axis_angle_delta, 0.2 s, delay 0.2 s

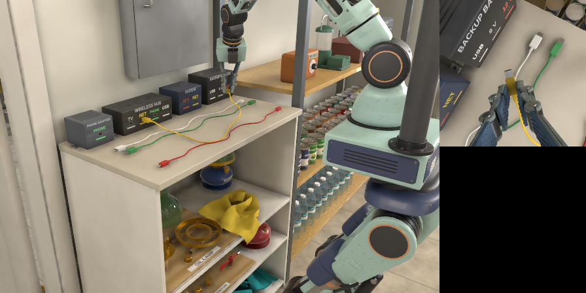R 615 -168 939, 25 -24 -94, -71 -71 0, 14. Base. Camera -238 1017 1315, 55 -74 -39, -80 -60 0

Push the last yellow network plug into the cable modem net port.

position: 1.2 5.0 -1.2; rotation: 0.00 0.00 1.00 30.8; gripper: 0.0
base: 0.0 0.0 0.0
